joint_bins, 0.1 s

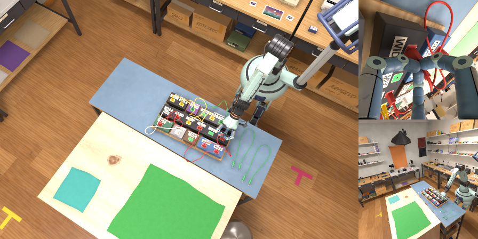R joints 8 14 132 -22 -15 17, 487 -45 78, 64 0 -77, 77 -2 64, 1, tips 0 -5 130, 9 5 133, -9 5 133. Torso joints 255. Base. Camera 1089 -24 1626, -34 -18 -92, -51 86 2

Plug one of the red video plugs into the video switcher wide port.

128 127 128 127 129 129 30 128 122 130 134 132 130 122 132 130 128 128 128 128
